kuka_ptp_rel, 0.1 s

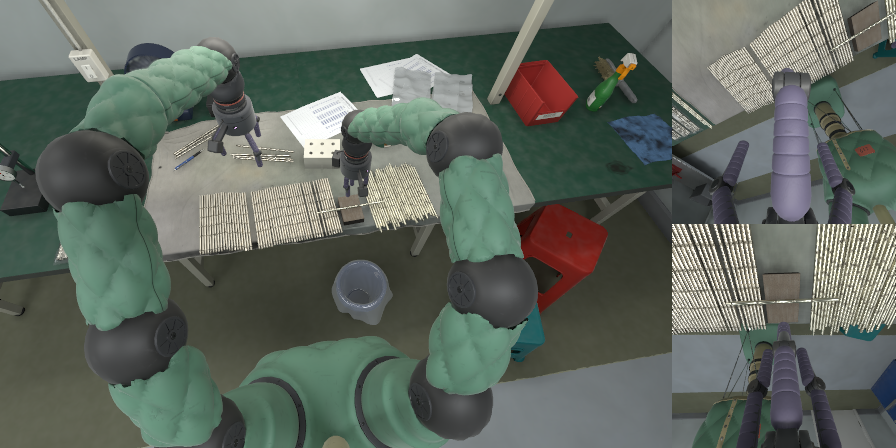R joints -3 36 25 73 -27 50 -12, 597 -155 159, -1 -1 -100, 55 -84 1, 36. L joints -11 40 4 71 -21 71 19, 628 119 334, 0 0 -100, 0 -100 0, 102. Torso joints 254. Camera 42 -11 947, 49 -8 -87, -16 -99 0

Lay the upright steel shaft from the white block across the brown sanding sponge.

END
